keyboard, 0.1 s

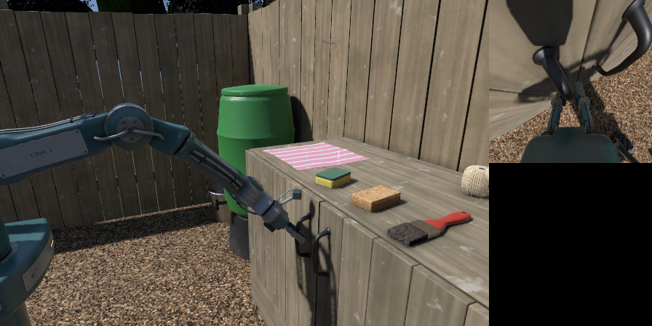R 143 469 779, 72 68 -14, -17 -2 -99, 10. Base. Camera 1205, -1 30 96, 100 4 0

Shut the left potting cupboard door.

> x10
